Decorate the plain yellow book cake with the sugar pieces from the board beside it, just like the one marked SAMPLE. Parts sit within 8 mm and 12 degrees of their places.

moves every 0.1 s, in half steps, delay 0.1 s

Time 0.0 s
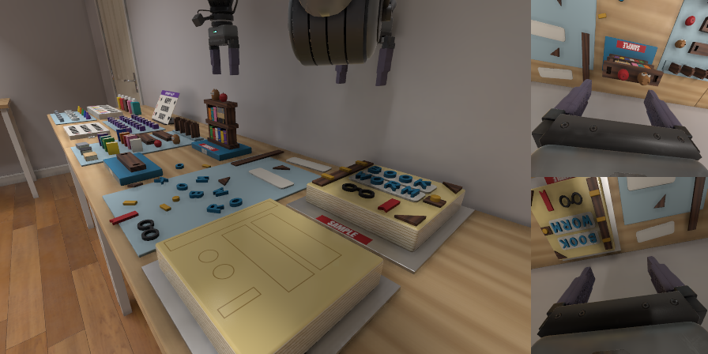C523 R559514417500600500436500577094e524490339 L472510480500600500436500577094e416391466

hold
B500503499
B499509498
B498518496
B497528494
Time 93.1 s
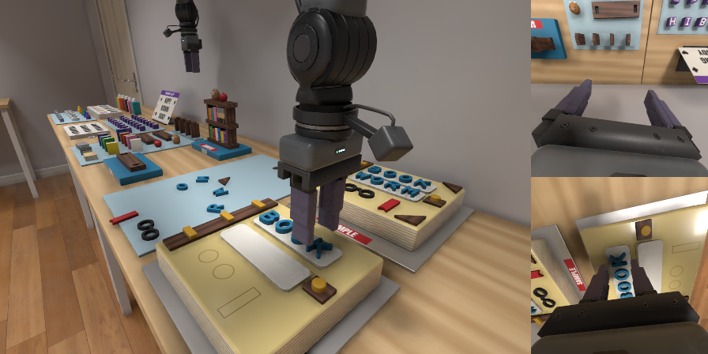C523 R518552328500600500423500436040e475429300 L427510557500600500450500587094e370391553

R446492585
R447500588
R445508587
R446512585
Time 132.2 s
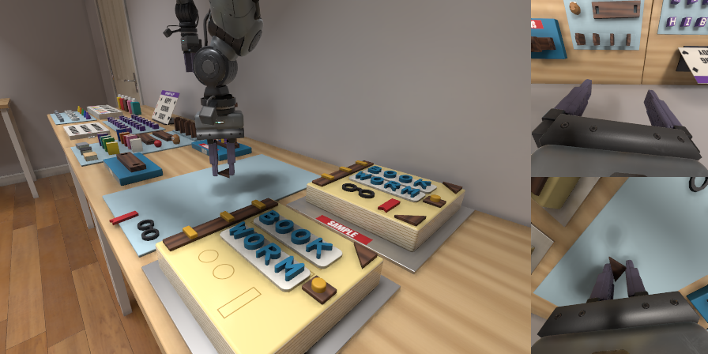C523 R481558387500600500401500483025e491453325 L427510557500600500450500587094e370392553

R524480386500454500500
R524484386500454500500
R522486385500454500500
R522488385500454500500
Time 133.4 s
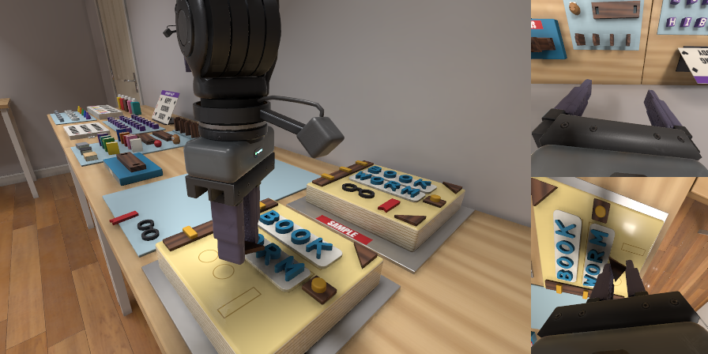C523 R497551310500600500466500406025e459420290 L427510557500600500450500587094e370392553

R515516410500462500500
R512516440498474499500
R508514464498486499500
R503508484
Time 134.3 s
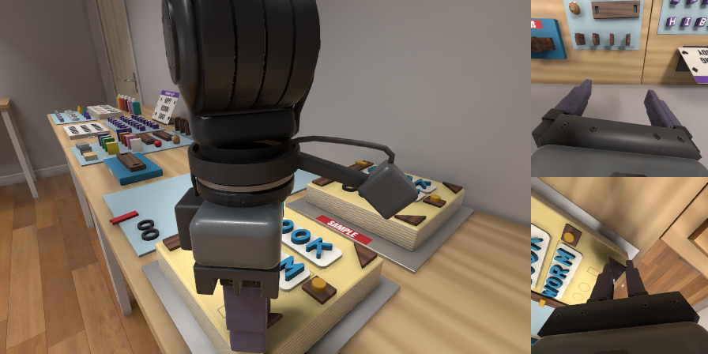C523 R500554292500600500491500400025e461421291 L427510557500600500450500587094e370391553

R499518502500498500500
R501534503
R501530503
R500518500500500500510
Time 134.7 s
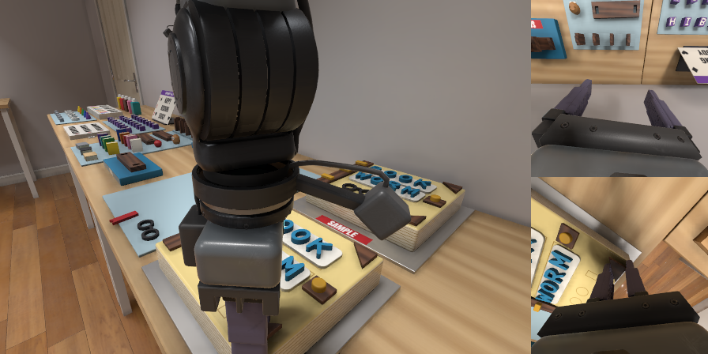C523 R501560292500600500492500400025e463424292 L427510557500600500450500587094e370391553

hold
R500502500
hold
hold
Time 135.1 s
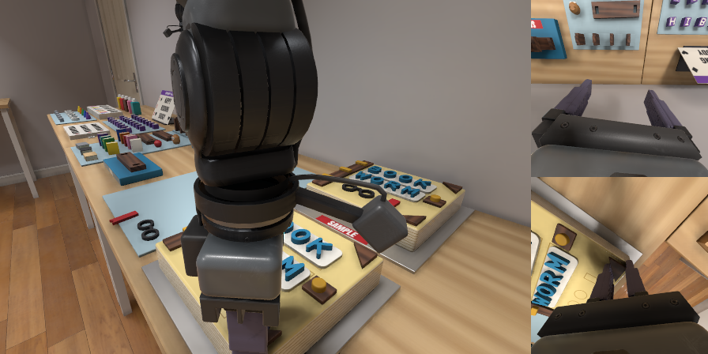C523 R500561292500600500492500400027e464425292 L427510557500600500450500587094e370391553

hold
R500498500
R500488500
R499476502
R494466508500502500500
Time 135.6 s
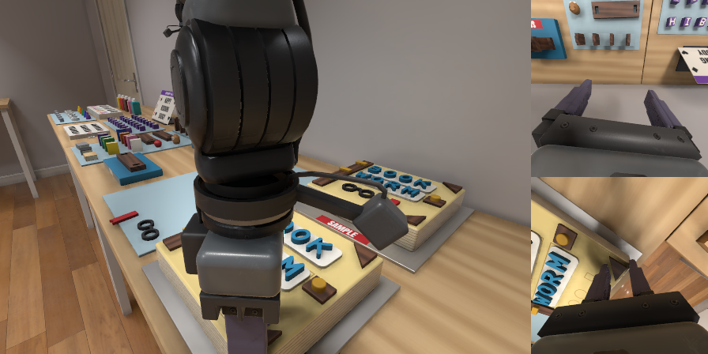C523 R500560292500600500492500400035e463424292 L427510557500600500450500587094e370391553

R485462519500508500506
R464468545500518500500
R446476570500528500500
R436488581500532500500e476486491
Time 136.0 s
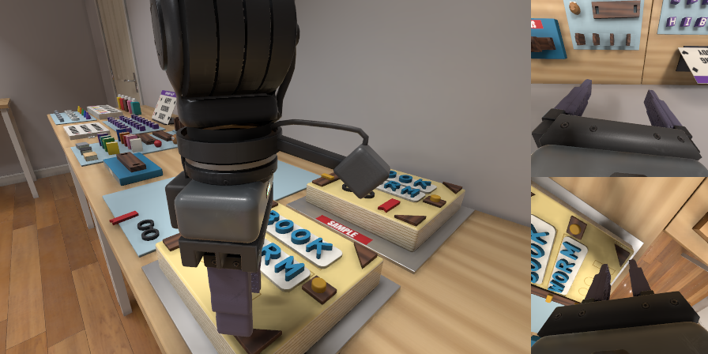C523 R495551300500600500482500402036e457416289 L427510557500600500450500587094e370391553

R435496578500532500500e481496493
R436500581500534500500
R436504581501534503500
R436508583502532501500
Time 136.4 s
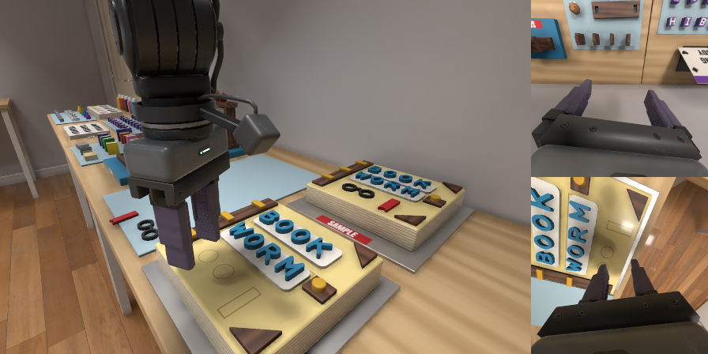C523 R482550315500600500460500408041e454416288 L427510557500600500450500587094e370392553

R435512580500532500500
R435514578500532500500
R437518579500532500500
R437524579500532500500
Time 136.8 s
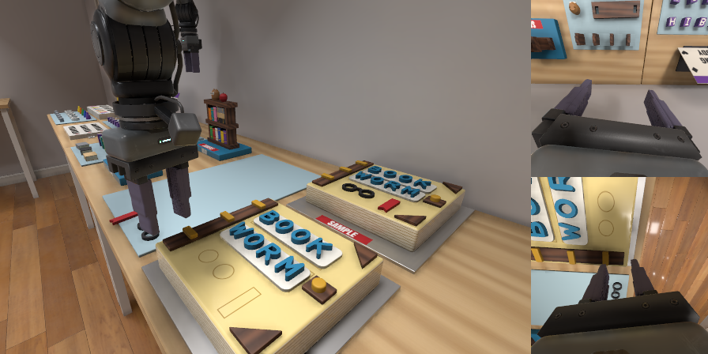C523 R466553335500600500436500423041e461423291 L427510557500600500450500587094e370392553

R440528578502532501500
R447532568502528501500
R454534556500524500500e546562539
R468528540500516500500
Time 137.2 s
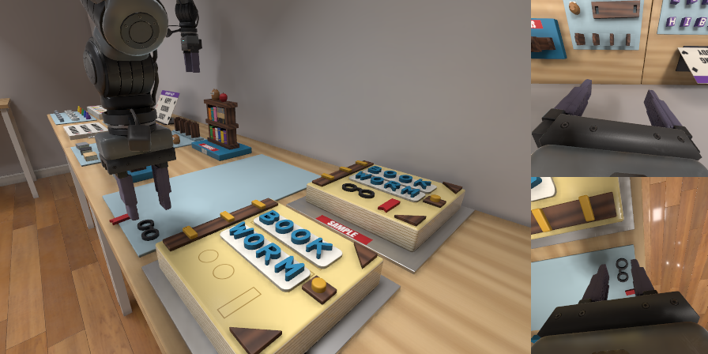C523 R453560351500600500421500439041e472437298 L427510557500600500450500587094e370392553

R485518524500508500500
R490510507
hold
hold
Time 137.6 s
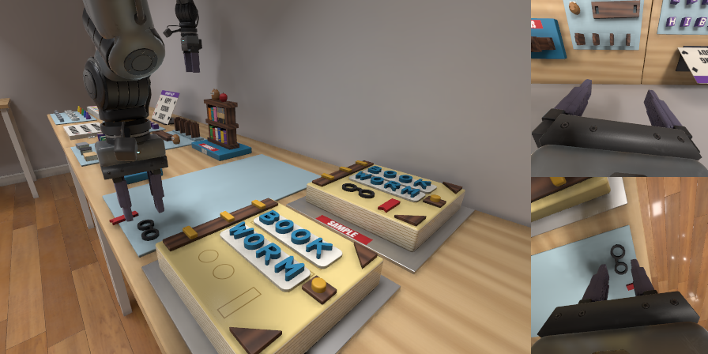C523 R449563355500600500417500444041e474441301 L427510557500600500450500587094e370392553

hold
hold
R502524501500502500500
R502546501
R499542502
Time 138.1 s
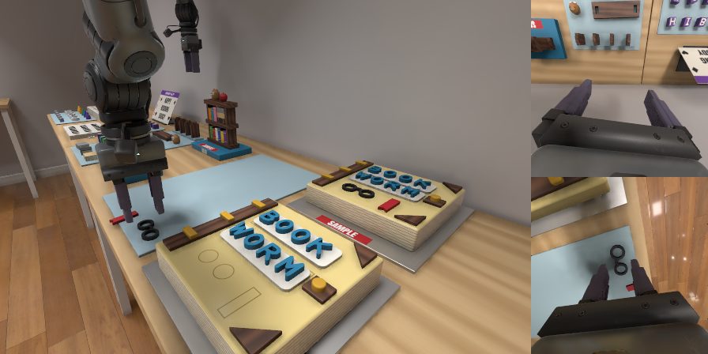C523 R450567355500600500417500445041e476444304 L427510557500600500450500587094e370392553

R500524500500500500483
R501510498
hold
hold
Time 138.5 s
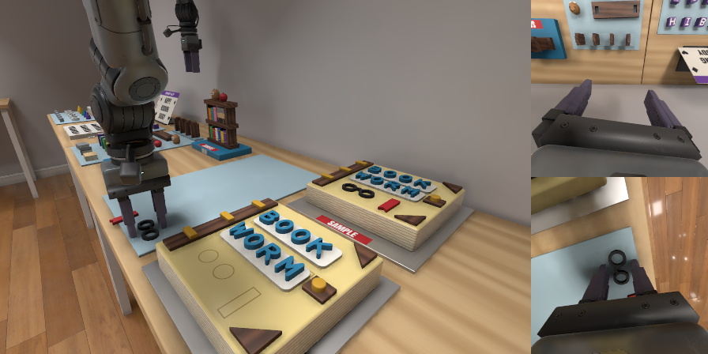C523 R450572355500600500417500445037e476447305 L427510557500600500450500587094e370392553

hold
hold
R500498500500500500496
R500488500
R503476499
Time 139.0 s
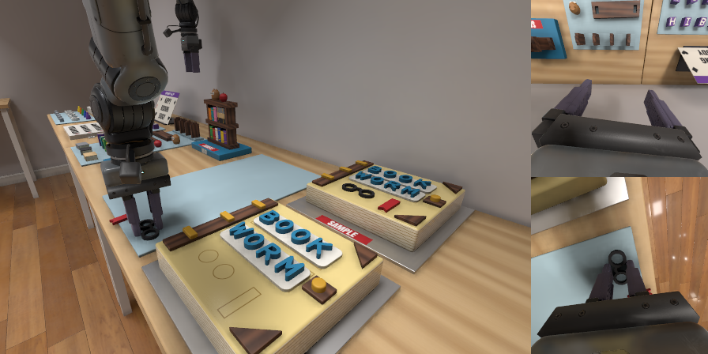C523 R450570355500600500417500445026e476446304 L427510557500600500450500587094e370392553

R504464495
R510456487500498500500
R529450471500496500500
R550446455500496500500
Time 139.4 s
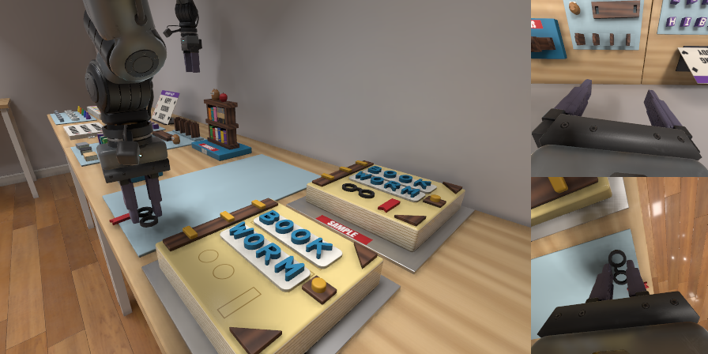C523 R451563353500600500417500444026e474440301 L427510557500600500450500587094e370392553

R559452443500496500500
R563460439500496500500
R567468436500494500500
R569476435500494500500
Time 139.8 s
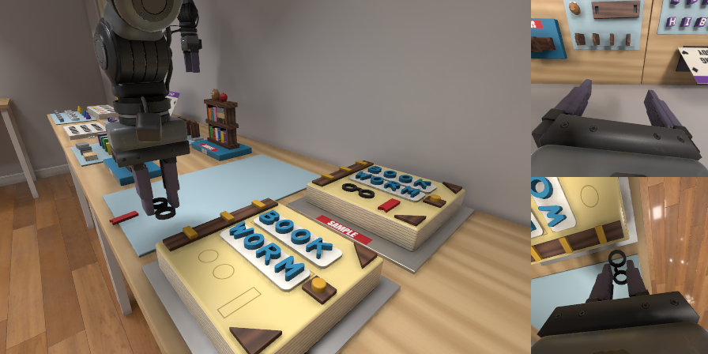C523 R465552341500600500419500441026e464425292 L427510557500600500450500587094e370392553

R569486435500496500500e473476487
R569496435500496500500e480492491
R562510441500494500500
R552520449
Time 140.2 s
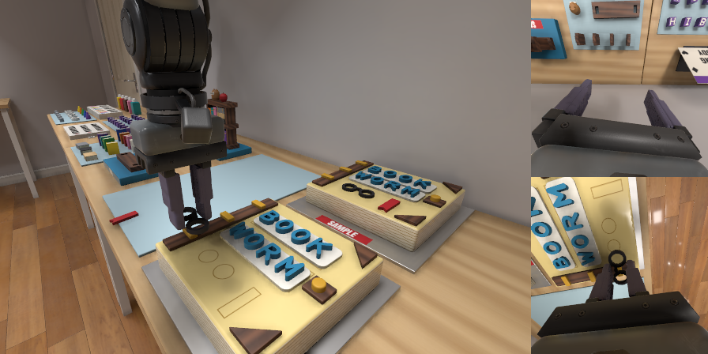C523 R481550326500600500422500438026e457419289 L427510557500600500450500587094e370392553

R535522468498498499500
R519518482498498499500
R508510493
hold
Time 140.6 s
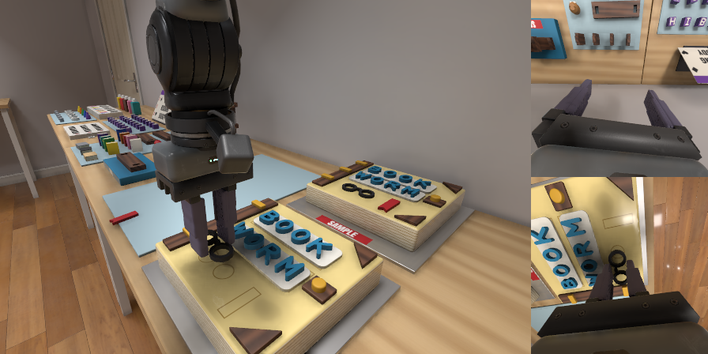C523 R487554320500600500423500436026e460421290 L427510557500600500450500587094e370391553

hold
hold
R500518500
R499534502
R499530502
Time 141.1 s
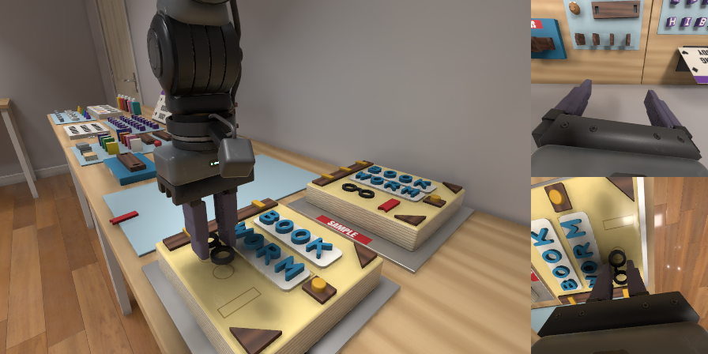C523 R487556320500600500423500436026e461422291 L427510557500600500450500587094e370391553

R500518500500500500510
hold
hold
hold
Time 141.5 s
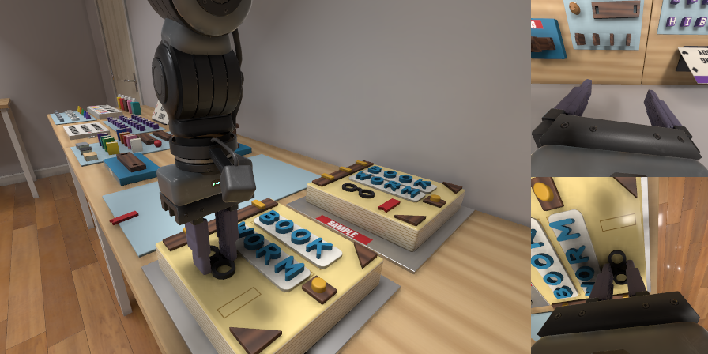C523 R487560320500600500423500436026e464425292 L427510557500600500450500587094e370391553

hold
hold
hold
hold
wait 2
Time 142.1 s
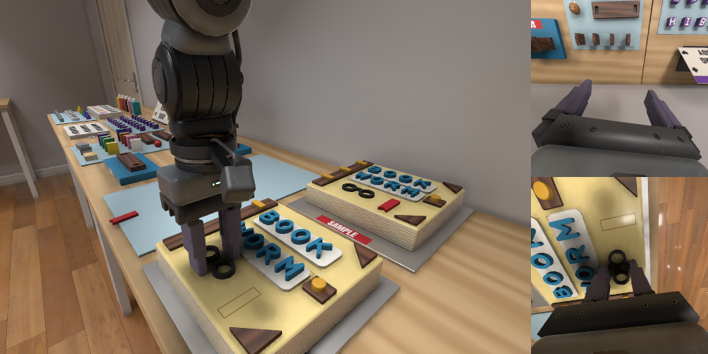C523 R487561320500600500423500436036e464425292 L427510557500600500450500587094e370391553

R500498500
R500488500
R499476502
R489466510500508500500
R474462523500522500493
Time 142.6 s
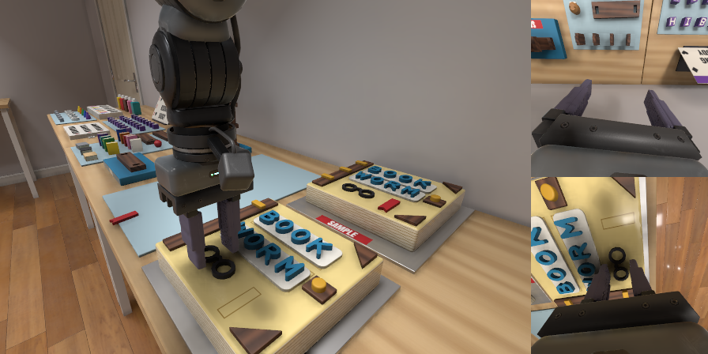C523 R487557320500600500422500437036e462423291 L427510557500600500450500587094e370391553

R448476546500542500500
R423492568500560500500
R409504577500570500500
R409512577502572501500
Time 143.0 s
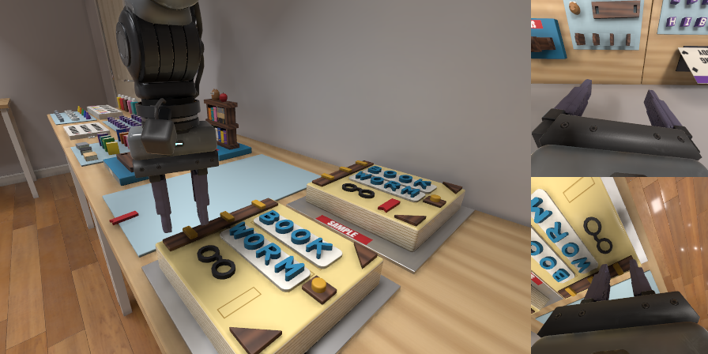C523 R471553334500600499403500475029e460422290 L427510557500600500450500587094e370391553

R409516579502570501500
R409518579500570500500
R411522578500572500500
R412524576500570500500
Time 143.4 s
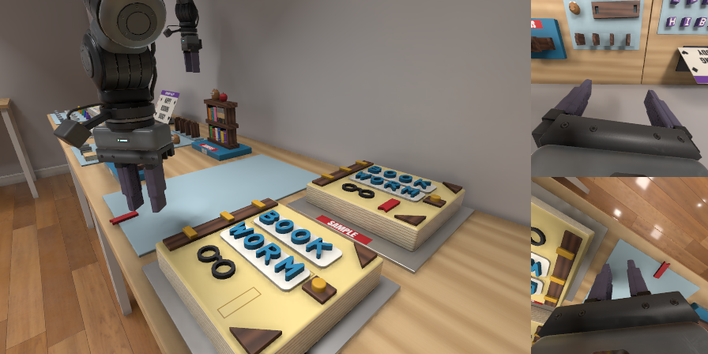C523 R451557351500600500404500529029e470434297 L427510557500600500450500587094e370391553

R417526570502564501500e547584555
R430526562502556501500
R454520543500540500500
R470514526500524500500
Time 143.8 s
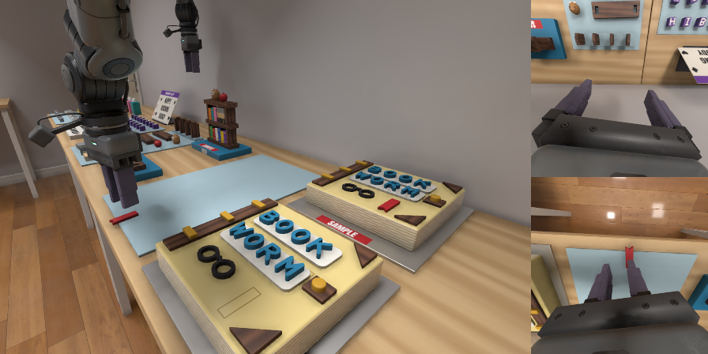C523 R436562364500600500422500563029e477448306 L427510557500600500450500587094e370392553

R487508509500512500500
hold
hold
hold
hold
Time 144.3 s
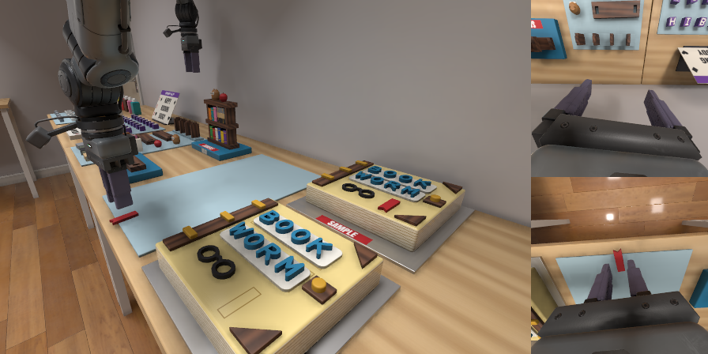C523 R434563366500600500428500569029e478453309 L427510557500600500450500587094e370392553

R501524503
R501546503
R499542502
R501526498500500500483
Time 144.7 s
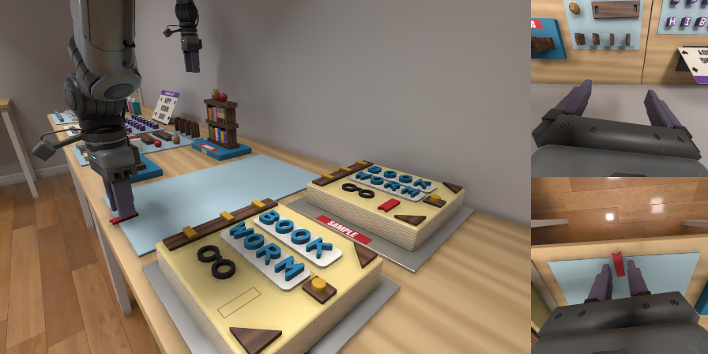C523 R434570366500600500427500569029e478458312 L427510557500600500450500587094e370392553

hold
R500502500
R500500500
hold
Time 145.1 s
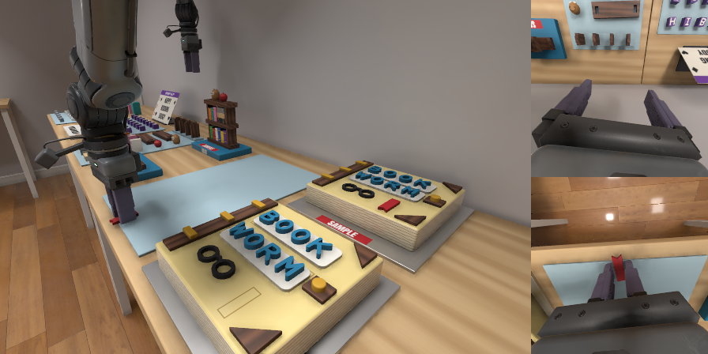C523 R434572366500600500427500569016e478458313 L427510557500600500450500587094e370392553

hold
R500498500
R500488500500500500496
R503474499
R511462490
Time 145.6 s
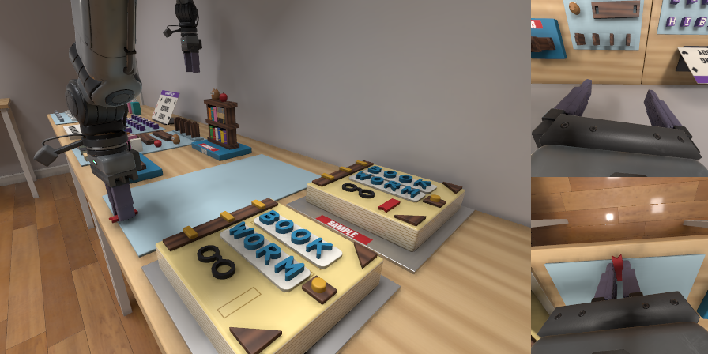C523 R434570366500600500427500569015e478458312 L427510557500600500450500587094e370392553

R525454474
R550454448500502500500
R574456426500504500500
R585462416500506500500
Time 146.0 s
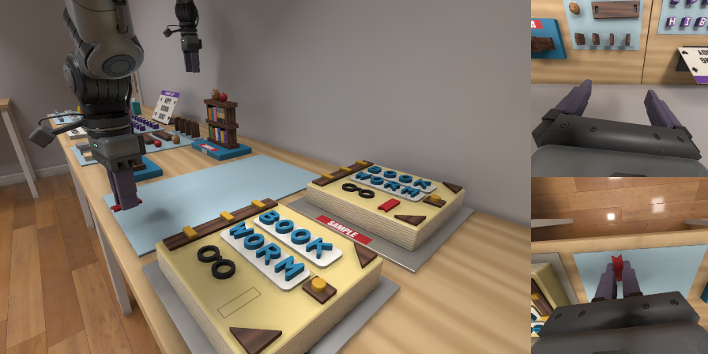C523 R445559355500600500428500570015e472439299 L427510557500600500450500587094e370392553

R588470413500506500500
R589476411500504500500
R589480411500504500500e449444472
R591484412500506500500e457464478
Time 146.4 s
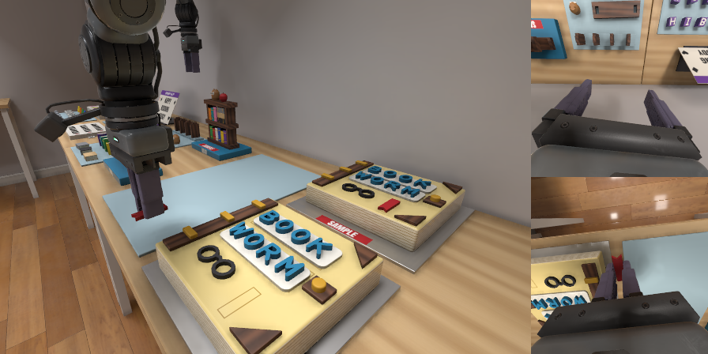C523 R462553338500600500431500572015e463424292 L427510557500600500450500587094e370392553

R589488411498506499500
R591492412498506499500
R588498413
R583502419500504500500
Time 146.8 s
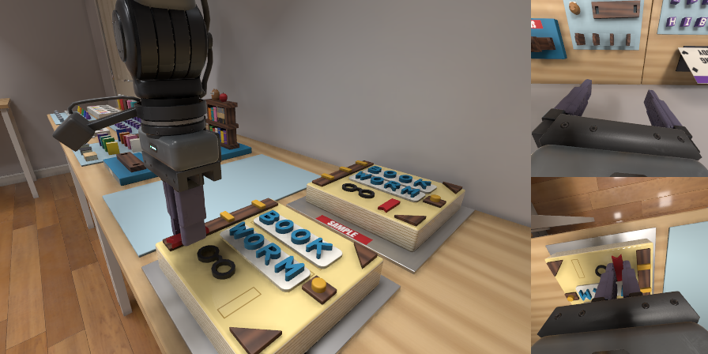C523 R485551316500600500434500575015e456418289 L427510557500600500450500587094e370391553

R571510431500504500500
R549516452
R528516473
R512512488
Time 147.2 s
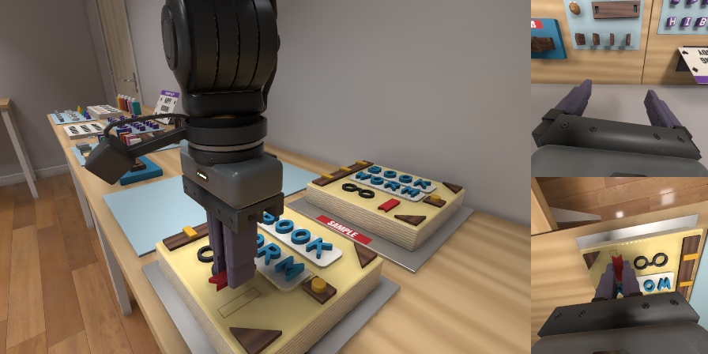C523 R496554305499600500436499576015e460421290 L427510557500600500450500587094e370391553

R502504496500502500500
hold
hold
R500516500
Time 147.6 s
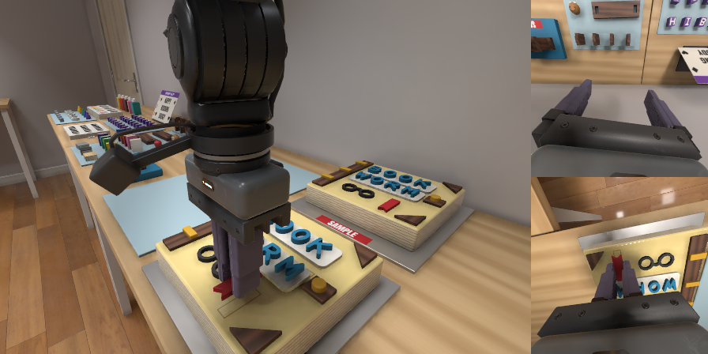C523 R496554305499600500436499577015e460421290 L427510557500600500450500587094e370391553

R500532500
R499530502
R500518500499500497510
hold
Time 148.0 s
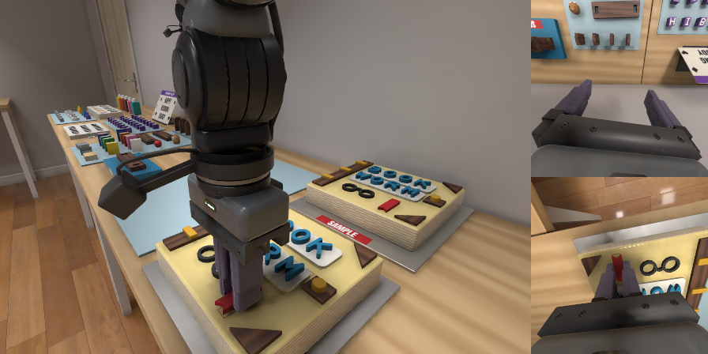C523 R496560305500600500436500577015e463424292 L427510557500600500450500587094e370391553

R500502500500500500500
hold
hold
hold
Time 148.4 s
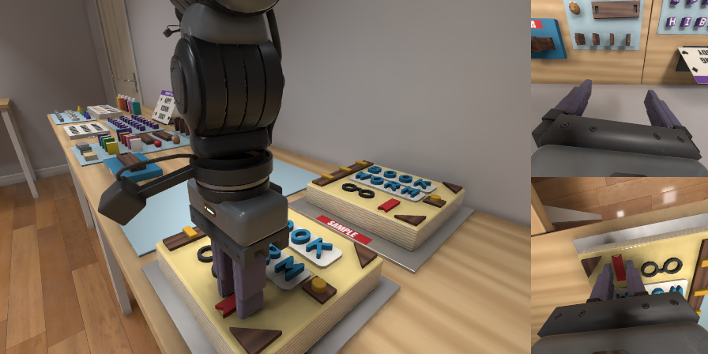C523 R496560305500600500436500577025e464424292 L427510557500600500450500587094e370391553

R500498500
R500486500
R500474500
R500466504
R499462513500500500540
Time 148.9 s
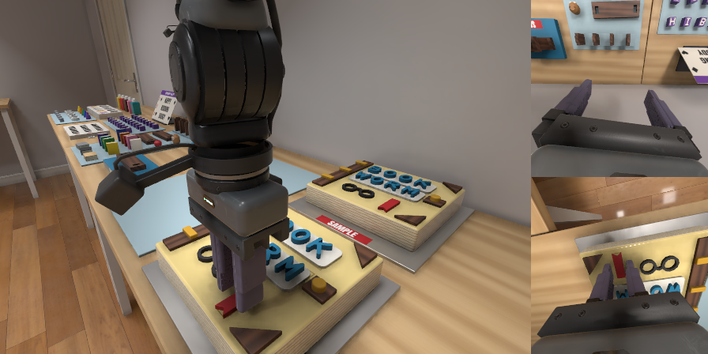C523 R497557305500600500436500577025e462422291 L427510557500600500450500587094e370391553

R499448526500500500540e467480485
R497434536500500500540
R497430540500500500540
R495430540499500502540
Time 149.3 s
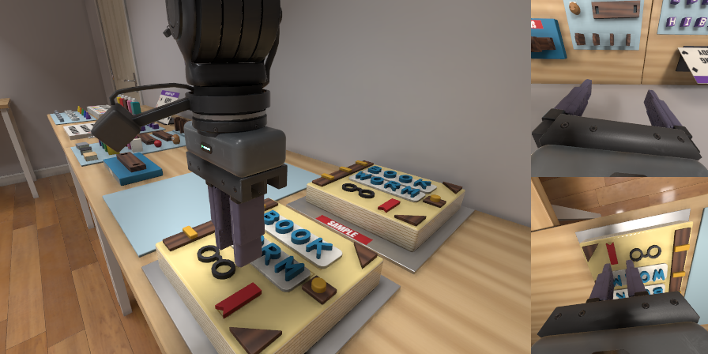C523 R496544311501600500436500577028e453416288 L427510557500600500450500587094e370391553

R497436536501500503540
R498444532502500501540
R498460523500500500530
R498476514
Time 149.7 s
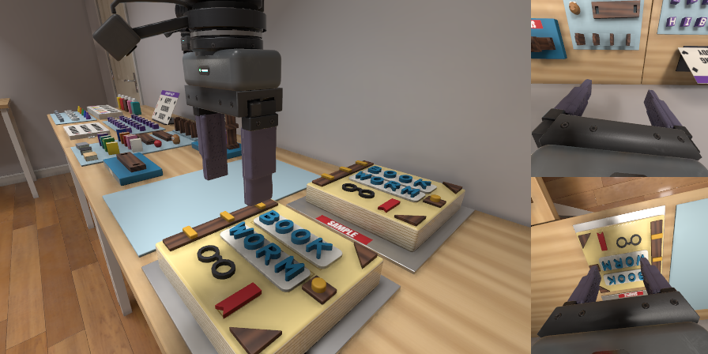C523 R495530319500600500436500577085e449413286 L427510557500600500450500587094e370391553

hold
hold
R500500500
hold
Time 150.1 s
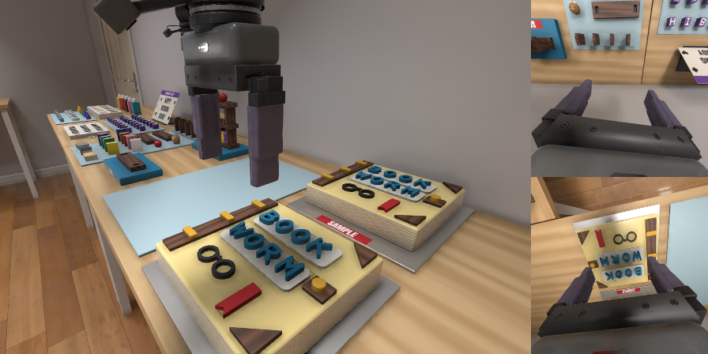C523 R495528320500600500436500577094e448412286 L427510557500600500450500587094e370391553

hold
hold
hold
hold
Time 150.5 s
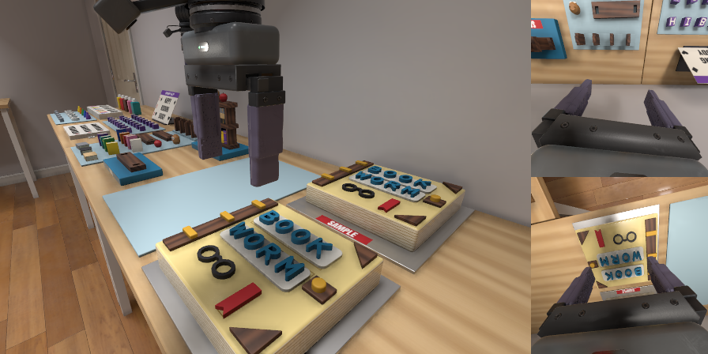C523 R495528320500600500436500577094e448412286 L427510557500600500450500587094e370391553

hold
hold
hold
hold
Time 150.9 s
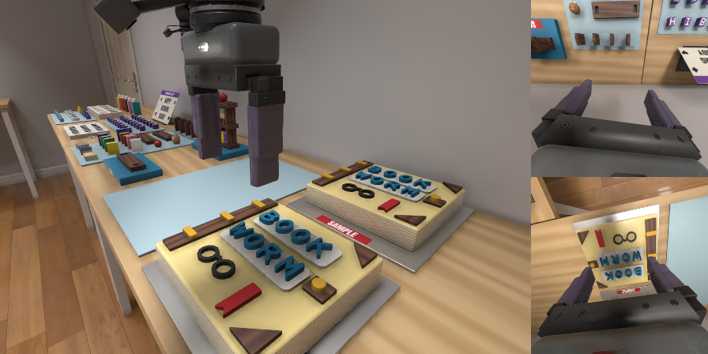C523 R495528320500600500436500577094e448412286 L427510557500600500450500587094e370391553

done
